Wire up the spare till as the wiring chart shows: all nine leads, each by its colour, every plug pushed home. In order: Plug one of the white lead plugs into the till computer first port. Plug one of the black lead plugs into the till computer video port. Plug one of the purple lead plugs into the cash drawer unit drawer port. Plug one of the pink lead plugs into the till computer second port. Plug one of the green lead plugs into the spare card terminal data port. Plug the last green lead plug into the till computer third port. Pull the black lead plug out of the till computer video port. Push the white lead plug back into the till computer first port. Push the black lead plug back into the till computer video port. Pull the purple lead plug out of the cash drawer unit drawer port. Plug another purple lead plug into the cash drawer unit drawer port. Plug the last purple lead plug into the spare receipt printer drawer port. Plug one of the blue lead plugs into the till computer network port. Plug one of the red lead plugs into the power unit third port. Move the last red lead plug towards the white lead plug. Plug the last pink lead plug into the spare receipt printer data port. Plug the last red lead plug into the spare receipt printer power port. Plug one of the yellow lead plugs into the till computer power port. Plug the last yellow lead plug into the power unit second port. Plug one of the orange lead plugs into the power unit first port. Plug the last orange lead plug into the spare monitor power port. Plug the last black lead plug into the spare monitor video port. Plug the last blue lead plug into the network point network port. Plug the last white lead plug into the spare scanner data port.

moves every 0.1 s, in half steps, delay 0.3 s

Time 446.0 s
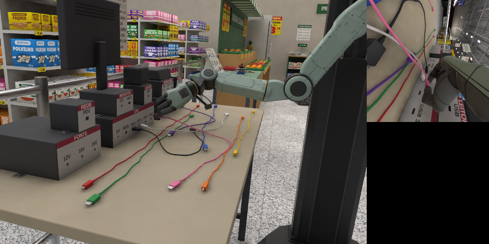C515 R477572533421559518473493404003t521540629i524571632m508554575r486552567e611538531

hold
hold
hold
R502500498
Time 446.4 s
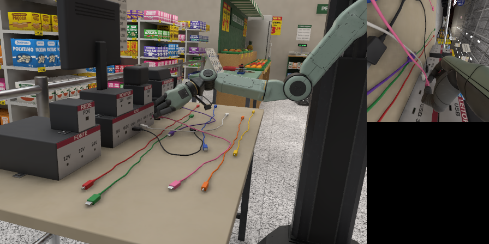C515 R477572534421558518473493404004t521540629i524570632m508554575r486552566e610538531

hold
hold
hold
R496512502498502500500
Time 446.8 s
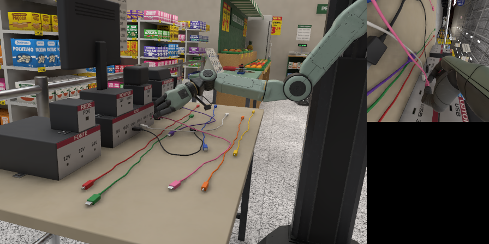C515 R477573533421559518473493404004t521540629i524570632m508554575r486552566e611538531

R494522504494504500500
R492522504492504500500
R490520504494502502500
R488514505
